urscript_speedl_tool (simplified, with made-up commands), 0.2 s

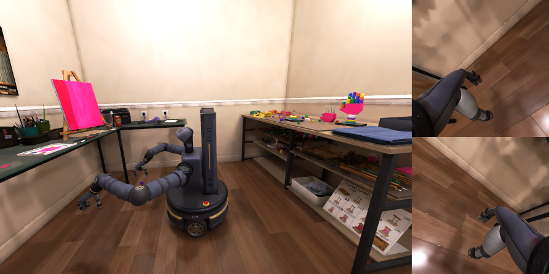R -597 625 1201, 0 100 0, -100 0 -5, 76, tips 15 1 124, 24 92 125, 6 93 125, -10 40 66, -21 39 60. L -728 625 789, 0 100 0, 100 0 5, 76, tips 15 -1 124, 24 -92 125, 6 -92 125, -10 -40 66, -22 -39 60. Base. Camera 1009, -1 24 97, 100 3 0

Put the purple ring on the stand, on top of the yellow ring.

right: speedl(in_tool([0.000, 0.000, 0.000, 0.00, 0.00, 0.00]), a=5)
right: rq_move(53)
right: set_thumb([0.000, 0.000, 0.000])
right: set_index([0.000, 0.000, 0.000])
right: set_middle([0.000, 0.000, 0.000])
right: set_ring([0.000, 0.000, 0.000])
right: set_little([0.000, 0.000, 0.000])
left: speedl(in_tool([0.000, 0.000, 0.000, 0.00, 0.00, 0.00]), a=5)
left: rq_move(53)
left: set_thumb([0.000, 0.000, 0.000])
left: set_index([0.000, 0.000, 0.000])
left: set_middle([0.000, 0.000, 0.000])
left: set_ring([0.000, 0.000, 0.000])
left: set_little([0.000, 0.000, 0.000])
set_base([0.284, 0.000, 0.00])
